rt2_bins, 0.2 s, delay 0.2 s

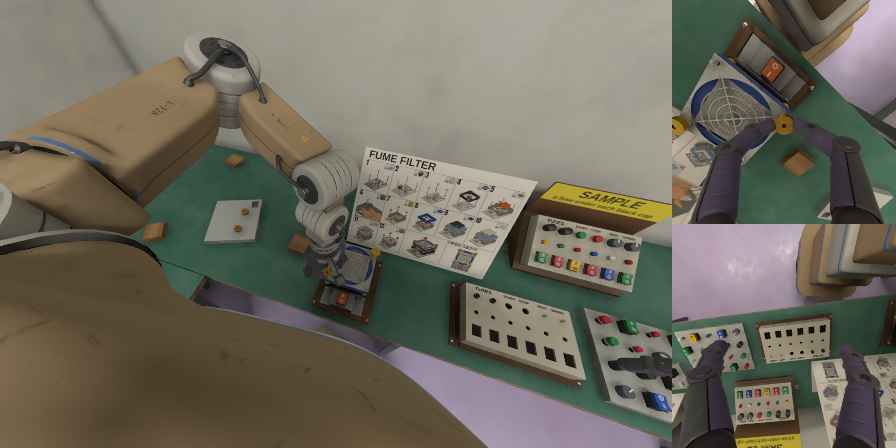R 271 -365 312, 0 0 -100, 0 100 0, 126, tips 0 -74 146, 0 74 147. L 267 159 115, 0 0 -100, -80 60 0, 17, tips 0 18 146, 0 -16 146. Base. Head 28 55. Camera 80 33 646, 50 27 -82, 47 -88 0

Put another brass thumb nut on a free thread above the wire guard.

0 128 128 128 128 128 128 0 128 128 128 128 128 128 128 128 125 128 128 128 249 128 128 128 128 128 128 128 128 128 128 128
